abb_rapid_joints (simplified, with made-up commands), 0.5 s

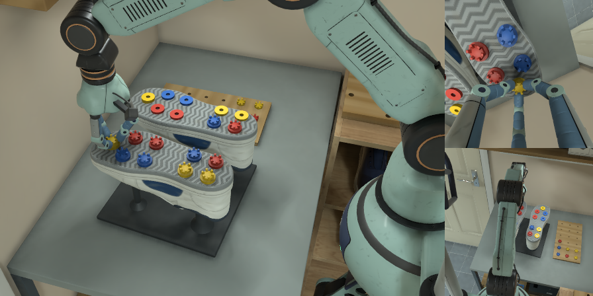R joints -8 34 79 -2 61 -23, 569 76 211, 0 -1 -100, 85 52 -1, 17, tips 0 -16 146, 14 8 146, -14 8 146. Torso joints 303. Base. Camera 144 714 895, 21 -69 -70, -95 -30 1
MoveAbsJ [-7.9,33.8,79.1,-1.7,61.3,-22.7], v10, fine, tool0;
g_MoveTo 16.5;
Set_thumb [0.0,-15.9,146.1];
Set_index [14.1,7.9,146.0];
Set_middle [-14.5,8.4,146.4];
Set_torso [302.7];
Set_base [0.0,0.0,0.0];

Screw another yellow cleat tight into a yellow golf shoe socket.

MoveAbsJ [-7.7,34.1,78.5,-1.0,61.9,34.6], v10, fine, tool0;
g_MoveTo 1.5;
Set_thumb [0.0,-10.8,144.1];
Set_index [7.4,4.4,142.8];
Set_middle [-8.0,4.4,143.5];
Set_base [0.1,0.0,0.0];
